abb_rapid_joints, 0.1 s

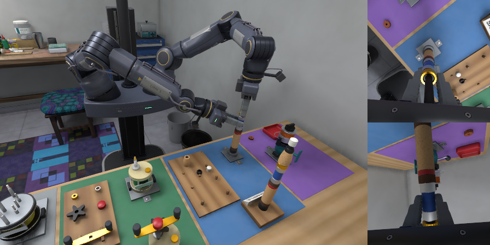R joints -22 75 27 72 -48 -10 -3, 541 343 175, 35 87 -34, -93 37 0, 21. L joints 38 43 55 72 -54 86 -111, 543 349 223, 0 0 -100, 80 -59 0, 26. Torso joints 495. Base. Camera 1049 -100 583, -77 32 -56, 35 93 6
T_ROB_R: MoveAbsJ [-22.2,75.1,26.7,72.3,-47.9,-10.4,-2.9], vmax, fine, tool0;
T_ROB_R: g_MoveTo 21.1;
T_ROB_L: MoveAbsJ [38.3,42.7,54.6,72.2,-54.0,86.4,-110.9], vmax, fine, tool0;
T_ROB_L: g_MoveTo 25.7;
Set_torso [494.7];
Set_base [0.0,0.0,0.0];

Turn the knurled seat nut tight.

T_ROB_R: MoveAbsJ [-22.1,75.2,26.8,72.1,-48.0,-10.3,-2.9], vmax, fine, tool0;
T_ROB_R: g_MoveTo 0.4;
T_ROB_L: MoveAbsJ [39.9,44.5,58.9,72.3,-57.4,88.1,-137.1], vmax, fine, tool0;
T_ROB_L: g_MoveTo 0.0;
Set_base [-0.1,0.0,0.0];
